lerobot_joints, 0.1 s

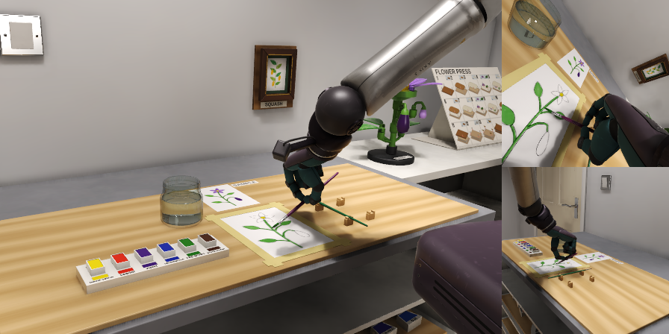R joints 15 49 59 120 68 -55 -89, 479 191 47, 11 -25 -96, 94 33 2, 0, tips 17 37 106, 19 53 109, 7 44 65, -10 42 58, -21 40 53. Torso joints 696. Base. Camera -306 469 359, 94 -20 -28, -19 -98 4
{"j1.pos": 14.8, "j2.pos": 48.8, "j3.pos": 58.8, "j4.pos": 120.1, "j5.pos": 67.8, "j6.pos": -54.8, "j7.pos": -88.9, "grip.pos": 0, "thumb_x.pos": 17.5, "thumb_y.pos": 37.0, "thumb_z.pos": 106.4, "index_x.pos": 19.3, "index_y.pos": 52.6, "index_z.pos": 108.5, "middle_x.pos": 6.5, "middle_y.pos": 44.2, "middle_z.pos": 64.6, "ring_x.pos": -10.4, "ring_y.pos": 42.4, "ring_z.pos": 57.7, "little_x.pos": -21.0, "little_y.pos": 39.9, "little_z.pos": 53.2, "t1.pos": 696.2, "forward.pos": 0.0, "left.pos": 0.0, "turn_left.pos": 0.0}

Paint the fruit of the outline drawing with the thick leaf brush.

{"j1.pos": 15.0, "j2.pos": 48.1, "j3.pos": 59.1, "j4.pos": 121.7, "j5.pos": 67.6, "j6.pos": -55.1, "j7.pos": -87.5, "grip.pos": 1, "thumb_x.pos": 17.7, "thumb_y.pos": 40.3, "thumb_z.pos": 105.0, "index_x.pos": 20.0, "index_y.pos": 48.5, "index_z.pos": 106.2, "middle_x.pos": 6.5, "middle_y.pos": 44.4, "middle_z.pos": 65.3, "ring_x.pos": -10.6, "ring_y.pos": 42.6, "ring_z.pos": 57.2, "little_x.pos": -20.3, "little_y.pos": 39.9, "little_z.pos": 53.6, "t1.pos": 696.2, "forward.pos": -0.2, "left.pos": -0.1, "turn_left.pos": 0.0}
